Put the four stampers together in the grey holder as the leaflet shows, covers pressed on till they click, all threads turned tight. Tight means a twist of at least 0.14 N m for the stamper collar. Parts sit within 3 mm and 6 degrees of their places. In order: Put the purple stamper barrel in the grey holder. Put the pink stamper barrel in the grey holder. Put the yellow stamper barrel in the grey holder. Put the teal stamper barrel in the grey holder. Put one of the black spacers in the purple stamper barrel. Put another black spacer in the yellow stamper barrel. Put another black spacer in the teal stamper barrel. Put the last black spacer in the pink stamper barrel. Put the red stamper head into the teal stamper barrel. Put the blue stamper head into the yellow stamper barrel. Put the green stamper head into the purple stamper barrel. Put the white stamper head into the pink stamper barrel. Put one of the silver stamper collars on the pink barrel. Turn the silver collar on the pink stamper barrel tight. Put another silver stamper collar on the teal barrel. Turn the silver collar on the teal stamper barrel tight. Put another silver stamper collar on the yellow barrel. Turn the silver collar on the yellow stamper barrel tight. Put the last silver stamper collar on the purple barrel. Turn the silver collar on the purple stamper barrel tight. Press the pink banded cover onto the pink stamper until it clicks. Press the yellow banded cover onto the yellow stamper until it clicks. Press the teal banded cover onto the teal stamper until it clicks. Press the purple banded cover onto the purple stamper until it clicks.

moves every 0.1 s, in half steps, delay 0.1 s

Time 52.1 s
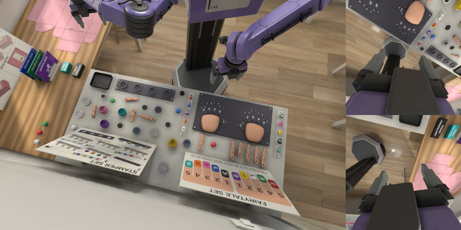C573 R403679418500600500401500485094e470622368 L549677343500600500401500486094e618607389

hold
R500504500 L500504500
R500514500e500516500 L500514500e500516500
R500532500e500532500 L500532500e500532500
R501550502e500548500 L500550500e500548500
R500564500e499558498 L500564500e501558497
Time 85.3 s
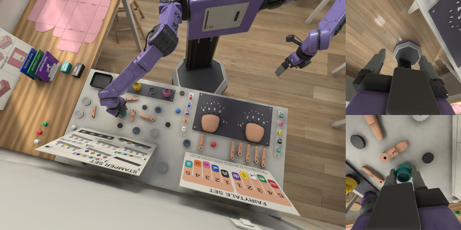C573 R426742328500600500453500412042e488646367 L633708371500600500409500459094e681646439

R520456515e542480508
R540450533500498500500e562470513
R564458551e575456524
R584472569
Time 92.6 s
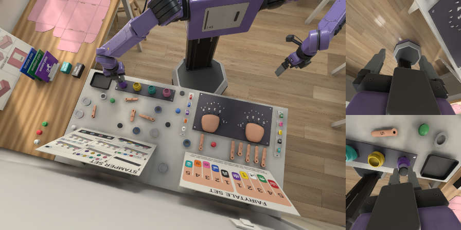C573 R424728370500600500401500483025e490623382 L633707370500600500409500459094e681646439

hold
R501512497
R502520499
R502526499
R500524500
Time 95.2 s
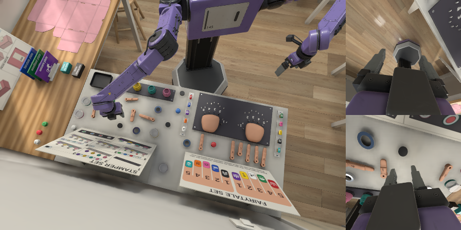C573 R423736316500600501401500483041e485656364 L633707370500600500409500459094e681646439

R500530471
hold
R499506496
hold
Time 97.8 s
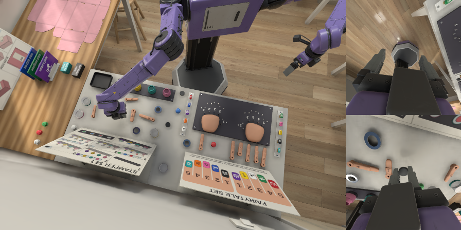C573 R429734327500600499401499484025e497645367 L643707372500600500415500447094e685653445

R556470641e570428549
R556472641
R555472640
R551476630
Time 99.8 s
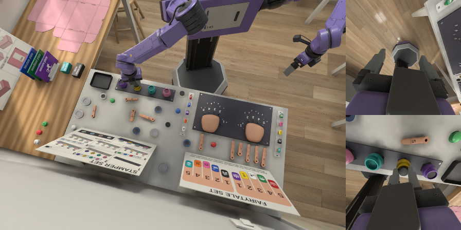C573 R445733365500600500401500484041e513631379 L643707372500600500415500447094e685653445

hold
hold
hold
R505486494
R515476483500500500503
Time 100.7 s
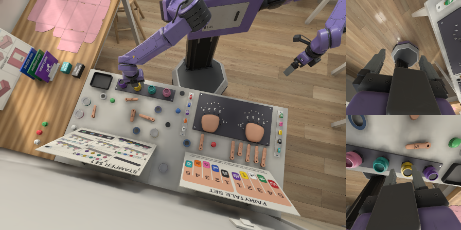C573 R451730358500600500401500484044e517629382 L643707372500600500415500447094e684653445

R592506386e506488513
R593504385e503498505
R593504385e513514494
R595504384e511520488
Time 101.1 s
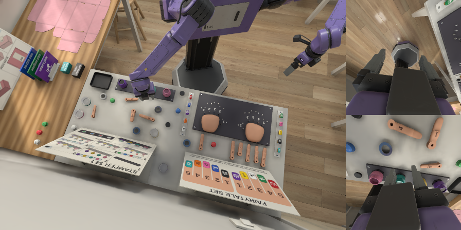C573 R465731340500600501401500484044e519628383 L643707372500600500415500447094e685653445

R595506384e509528482
R593508385e510536476
R582520397
R569534414
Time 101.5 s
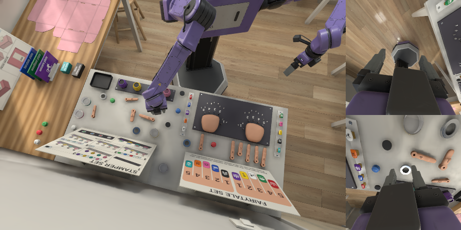C573 R479732322500600501401500484044e521634380 L643707372500600500415500447094e684653445

R547546441
R528550466
R511538485
hold
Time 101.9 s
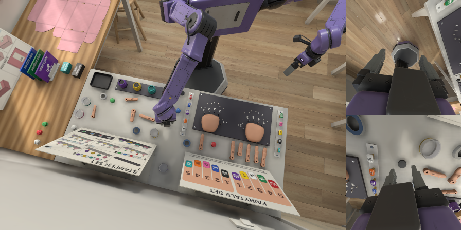C573 R487737313500600501401500484044e522640376 L643707372500600500415500447094e685653445

hold
hold
hold
R500516500
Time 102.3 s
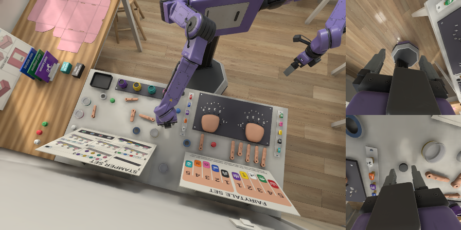C573 R487740312500600500401500484044e521642375 L643707372500600500415500447094e685653445

R500528500
R500532500
R500524500
R499514498
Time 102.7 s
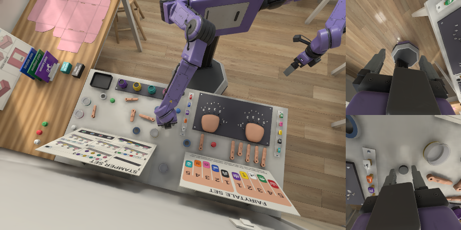C573 R487744312500600500401500484044e521644374 L643707372500600500415500447094e685653445

R500506500
hold
R500500500500500500460
R500500500500498500460
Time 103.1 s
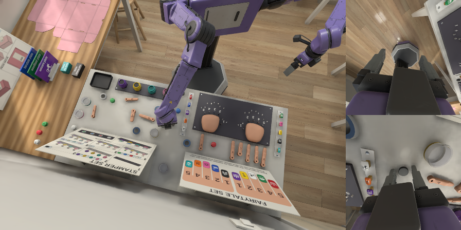C573 R487745312500600500401500484026e521644373 L643707372500600500415500447094e685653445

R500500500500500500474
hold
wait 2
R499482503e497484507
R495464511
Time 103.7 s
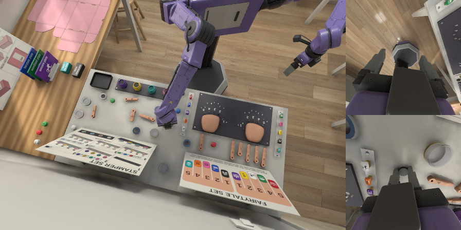C573 R487745312500600500401500484026e521644374 L643707372500600500415500447094e685653445

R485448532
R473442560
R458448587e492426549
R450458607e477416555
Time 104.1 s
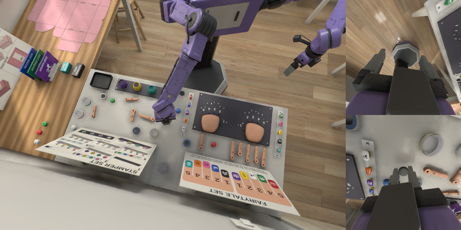C573 R484736319500600500401500484026e522636379 L643708372500600500415500447094e684653445

R445466621e471418556
R444470626e475426559
R443470629e479434558
R443470629e479440558
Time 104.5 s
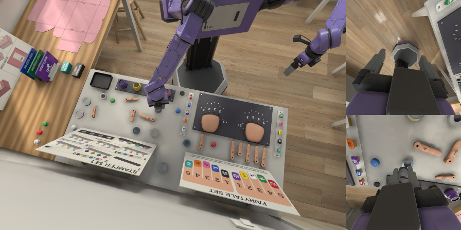C573 R475731338500600499401500484026e517623388 L642707372500600501415500447094e684653445

R444472626e478446559
R446476619e485458552
R457490593e489476534
R473504563e493488515
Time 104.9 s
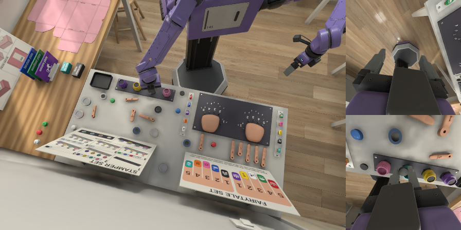C573 R468727355500600500401500484026e515617395 L643707372500600500415500447094e684653445

R484510533e494496502
Re496500498
hold
hold
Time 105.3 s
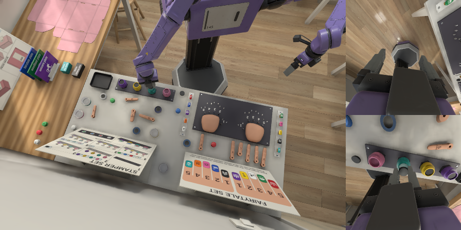C573 R465728360500600500401500484026e514615397 L643707372500600500415500447094e684653445

R501500502
hold
R500506500
R500516500
R500524500
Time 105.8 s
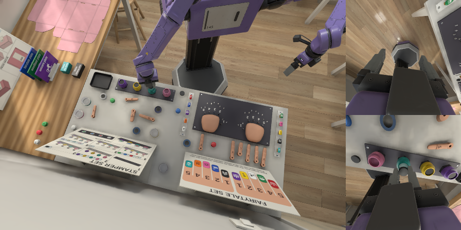C573 R465729361500600500401500484026e514615397 L643707372500600500415500447094e684653445

R500526500
R500520500
R500512500
R500506500500500500515
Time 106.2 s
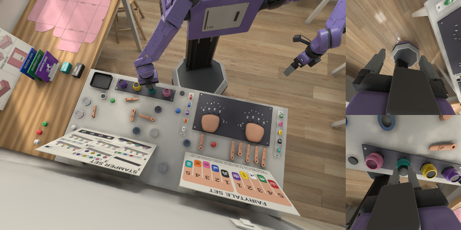C573 R465733361500600500401500484026e512617394 L643707372500600500415500447094e684653445

hold
hold
hold
hold
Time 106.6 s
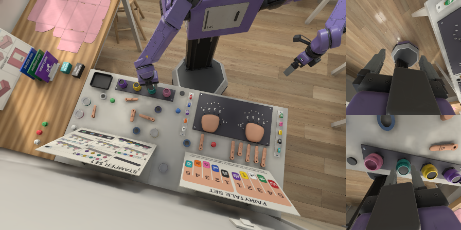C573 R465733361500600500401500484041e512617394 L643707372500600500415500447094e684653445

hold
R507484500500488500500
R520470498500476500503
R557468495500462500500e533480548
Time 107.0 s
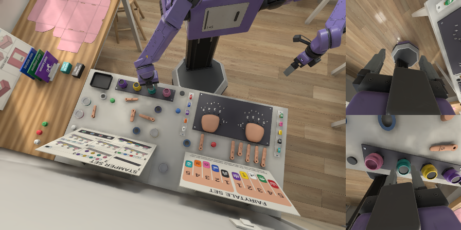C573 R466731360500600500402500479043e513616395 L642707372500600500415500447094e684653445

R595476493500454500500e536478560
R626488493500450500500e525474565
R641496490500448500500e517476564
R646502490499446498500e509480552
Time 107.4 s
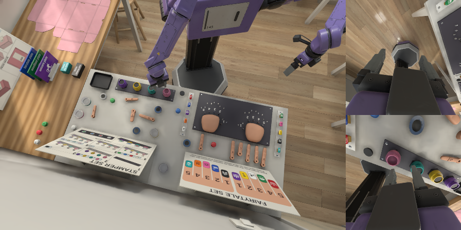C573 R483728359499600500411500455044e518612405 L643707372500600500415500447094e684653445

R641510490499446498500e508488536
R621530492501446497500e503498505
R595550493501448497500e499510477
R563562496501452497500e497518456
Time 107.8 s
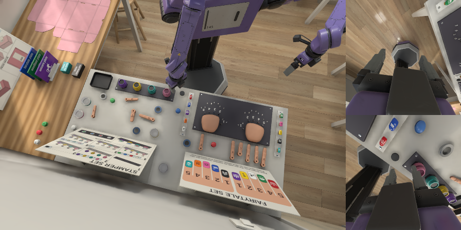C573 R503732358499600500428500431044e520612408 L643707372500600500415500447094e684653445

R537562497499460498500e490518451
R518544498499472498500e488514462
Re490508478
hold
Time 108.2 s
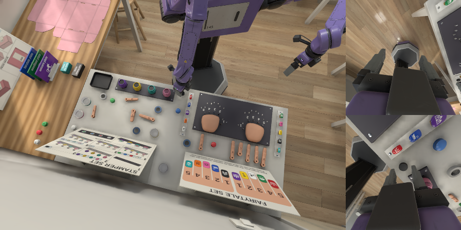C573 R507740357500600500441500419044e518614401 L643707372500600500415500447094e685653445

hold
hold
R498516501
R497528499
R499532498
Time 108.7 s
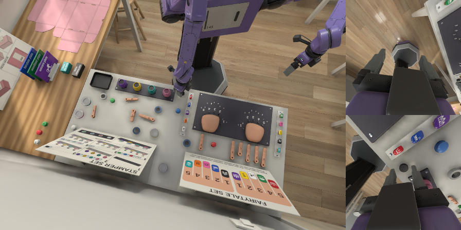C573 R507741357500600500442500419044e518615400 L643707372500600500415500447094e684653445

R499524498
hold
hold
hold
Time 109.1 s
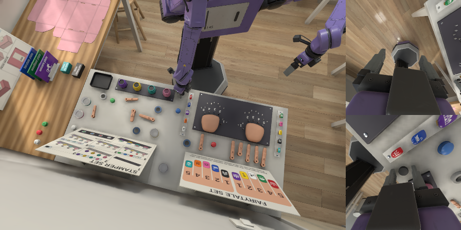C573 R507745357500600500442500419044e517617397 L643707372500600500415500447094e684653445

R500500500500500500460
R500500500500500500460
R500500500500500500460
R500500500500500500490
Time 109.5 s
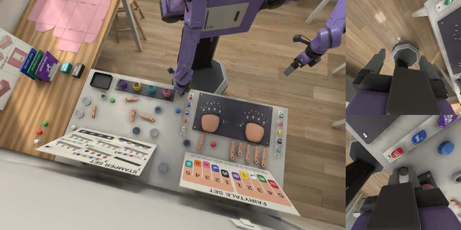C573 R507745357500600500442500419025e518617397 L643707372500600500415500447094e684653445

R500500500500500500490
R500500500500500500490
L500500500
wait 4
R500480500500516500500
R498458501500530500500e511482536
R490432500500548500500e511472558
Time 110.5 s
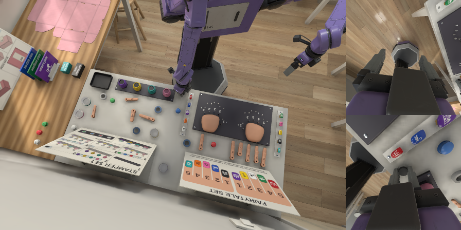C573 R507743357500600500437500422025e519616399 L643707372500600500415500447094e684653445

R478418500500556500500e504468565
R454420497500562500500e501474558
R431432494500564500500e497484538
R406452494502564499500e491492508
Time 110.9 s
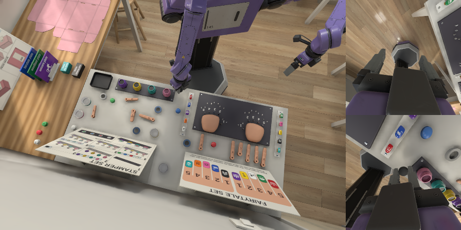C573 R502730357500600499416500446025e519611408 L643707372500600500415500447094e685653445

R396470494502564499500e487500487
R413492494501560502500e489506474
R439508496501552502500e497512471
R467512498499536503500e503512476
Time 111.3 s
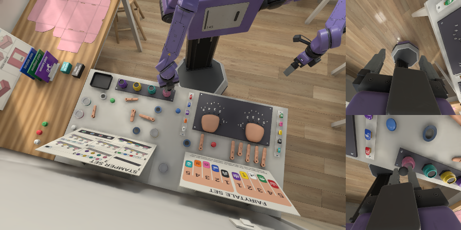C573 R487727356501600500403501477025e517612406 L642707372500600500415500447094e685653445

Re505508487
hold
hold
hold
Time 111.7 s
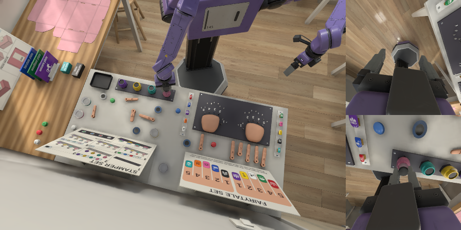C573 R486728356500600500401500485025e517612404 L643707372500600500415500447094e685653445

R500510500
R500520500
R500526500
R500526500
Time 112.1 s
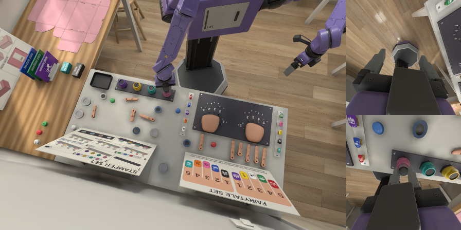C573 R486730356500600500401500485025e517613403 L643707372500600500415500447094e685653445

R500518500
R500510500500500500516
R500504500
hold
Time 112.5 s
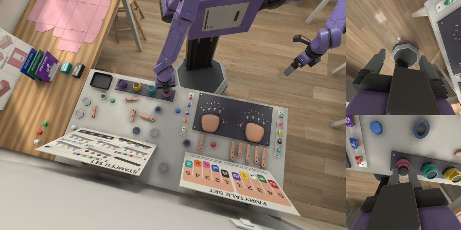C573 R486733356500600500401500485041e516614401 L643707372500600500415500447094e685653445

hold
hold
hold
R505486497499498498500
R514474485499494498500
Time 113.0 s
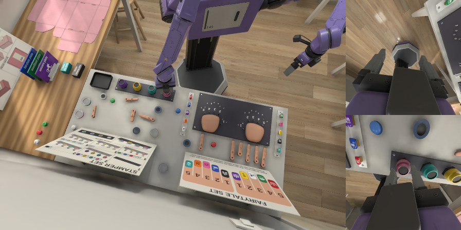C573 R486733356500600500401500485041e517614401 L643707372500600500415500447094e685653445

R535474459498488497500e507498510
R558484433495482496500e507508493
R579496410495480496500e505516475
R590504397495478496500e502522464
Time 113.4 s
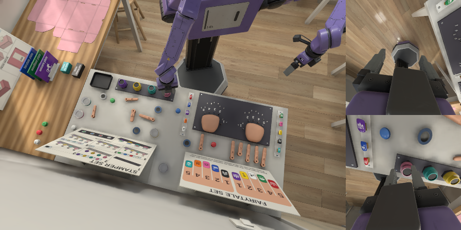C573 R491730349501600498402501479041e518614401 L643707372500600500415500447094e685653445

R593508392495478496500e501528456
R595508391492478496500e500532451
R597508390492478496500e504538449
R597508390492478496500e503542447
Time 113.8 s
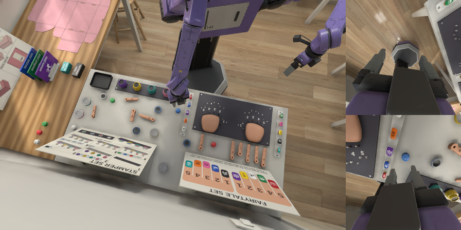C573 R506731332503600496406502467041e519619393 L643707372500600500415500447094e685653445

R597508390492478496500e509550446
R595508388492478496500e514556447
R595508388492478496500
R595508388491478497500
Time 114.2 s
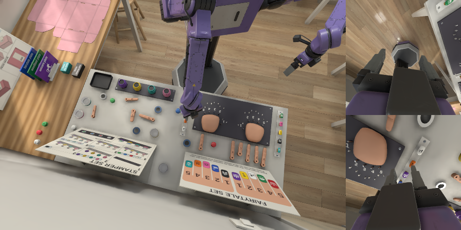C573 R519732317505600494410502457041e520625387 L643707372500600500415500447094e685653445

R595508388491478497500
R594508389491478497500
R593508392491478497500
R588510398491480497500
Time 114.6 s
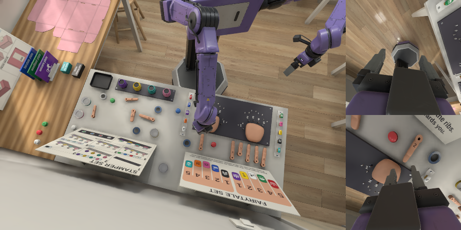C573 R536733297508599490416501445041e525643376 L643707372500600500415500447094e685653445

R569520424491482497500e516604463
R548526450493486497500
R525524476
R512514489496494498500
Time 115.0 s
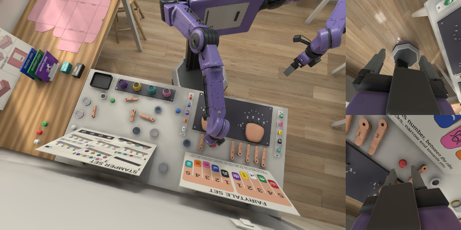C573 R546735286510599488421500438041e526655372 L643708372500600500415500447094e685653445

hold
hold
hold
hold
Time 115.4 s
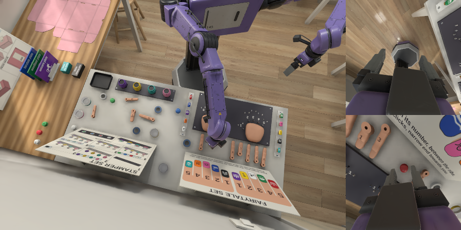C573 R547737285511598487423500436041e526658371 L643707372500600500415500447094e685653445

R500518500
R499534498
R499542498
R499536498
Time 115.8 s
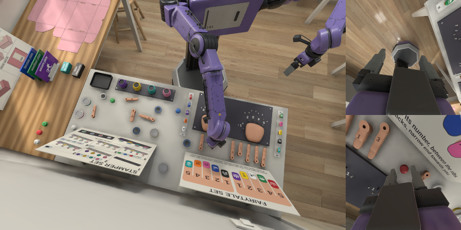C573 R547741285511598487423500436041e526660370 L643707372500600500415500447094e685653445

hold
hold
hold
R500502500500500500460
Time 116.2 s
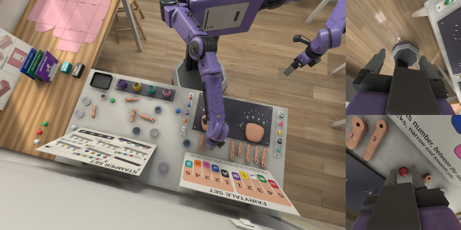C573 R547744285511598486423500436041e526662370 L643707372500600500415500447094e685653445

hold
hold
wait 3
R497480502
R493458505
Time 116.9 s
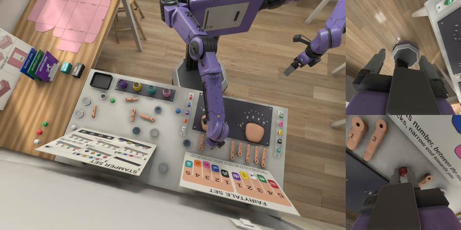C573 R547744285511598486423500436022e526661370 L643707372500600500415500447094e685653445

R486430515
R472418526e499414527
R453424545e491394536
R435440561e479386544
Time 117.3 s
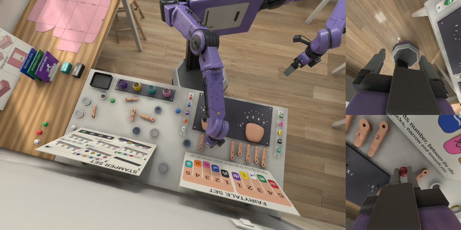C573 R544734287511598486423500437022e527650374 L643708372500600500415500447094e684653445

R416460579e476388550
R404478593e471396554
R395488601e467404554
R390494605e459414553
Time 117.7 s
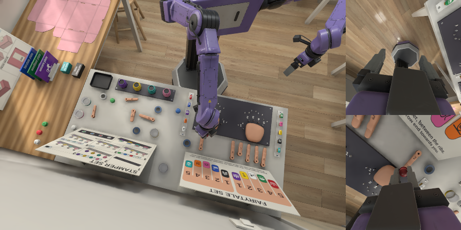C573 R531728299511598486423500436022e522632382 L643708372500600501415500447094e684653445

R388496606e453422552
R388496606e446428549
R388496606e455438551
R388496606e459446550
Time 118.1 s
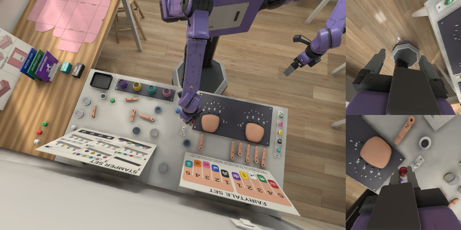C573 R514727315512598486423500436022e515620390 L643707372500600501415500447094e685653445

R388498606e465454548
R388498606e468460546
R388496606e473466543
R387496604e482474537
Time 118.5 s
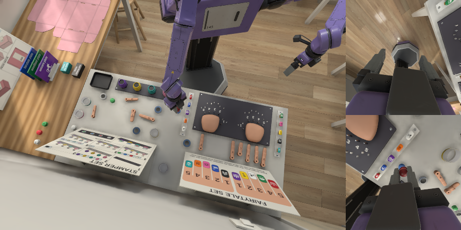C573 R497726331511598486423500436022e509613397 L643707372500600500415500447094e685653445

R387496604e488480532
R387498604e488484525
R391496602e492490517
R397498597e490494510
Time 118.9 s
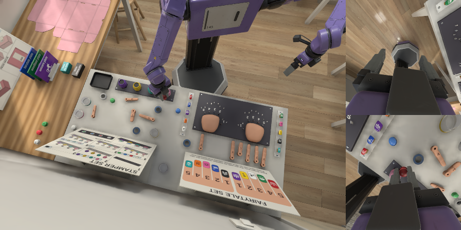C573 R481726345512598486423500436022e507611401 L643708372500600500415500447094e685653445

R417506577e492500496
R443516554e493508483
R467516530e499510481
Re501506487
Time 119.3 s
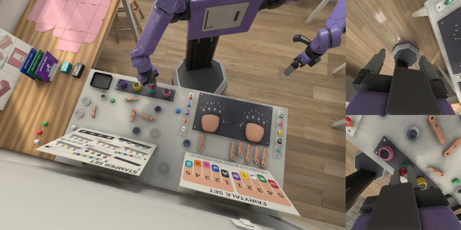C573 R467726359512598486423500436022e505610402 L643707372500600500415500447094e685653445

R493504505
hold
hold
hold
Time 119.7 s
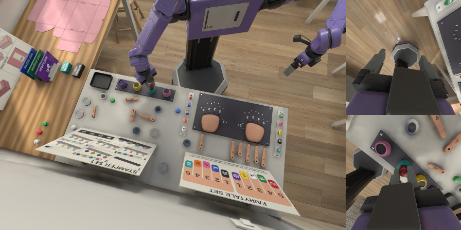C573 R465727360511598487423500436022e505611400 L643707372500600500415500447094e685653445

R500512500
R500522500
R500526500
R500524500
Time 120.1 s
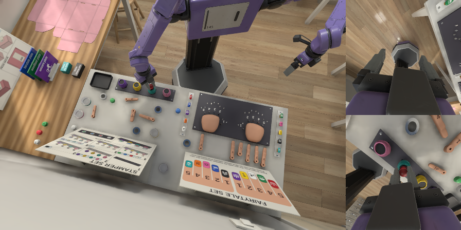C573 R465730360511598487423500436022e503611399 L643707372500600500415500447094e685653445

R500518500
R500510500500500500518
hold
hold
